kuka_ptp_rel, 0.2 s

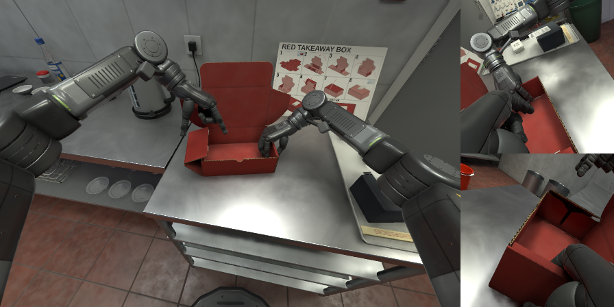R joints 84 28 -73 52 121 -85 -71, 569 -134 817, -19 13 -97, -7 99 15, 5, tips 16 32 124, 22 52 126, 5 52 123, -12 54 121, -28 54 109. L joints 100 28 -78 68 122 -84 -39, 533 78 961, -25 -3 -97, -7 100 -2, 72, tips 15 12 123, 15 -106 124, 6 -44 74, -10 -40 66, -21 -39 60. Torso joints 192. Base. Head 0 38. Camera 150 2 1276, 69 0 -73, 1 -100 0

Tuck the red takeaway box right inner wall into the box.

R: PTP_REL {A1 0.37, A2 0.24, A3 0.18, A4 0.54, A5 0.02, A6 -0.21, A7 0.58}
R: GRIP(0.0)
R: SET_thumb({thumb_x 0.1, thumb_y 4.3, thumb_z -1.3})
R: SET_index({index_x -0.2, index_y -1.5, index_z -1.1})
R: SET_middle({middle_x -0.3, middle_y -0.9, middle_z -0.8})
L: PTP_REL {A1 0.01, A2 -1.28, A3 -0.23, A4 7.50, A5 -5.75, A6 7.72, A7 1.36}
L: GRIP(71.4)
